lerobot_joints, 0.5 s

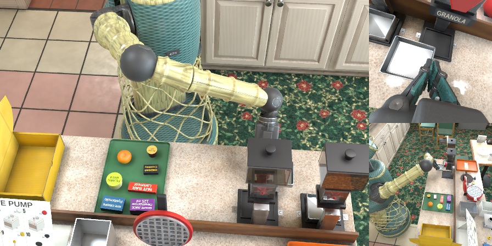R joints 118 2 59 95 81 76 -61, 788 143 95, 56 -27 -78, -45 -89 -1, 2. Torso joints 514. Camera 1559 -380 1555, -57 17 -80, 33 94 -3
{"j1.pos": 118.4, "j2.pos": 1.7, "j3.pos": 58.9, "j4.pos": 95.1, "j5.pos": 81.3, "j6.pos": 75.6, "j7.pos": -60.7, "grip.pos": 2, "t1.pos": 513.7}

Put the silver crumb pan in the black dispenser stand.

{"j1.pos": 117.4, "j2.pos": 9.0, "j3.pos": 54.9, "j4.pos": 99.2, "j5.pos": 75.8, "j6.pos": 71.2, "j7.pos": -62.8, "grip.pos": 0, "t1.pos": 513.6}
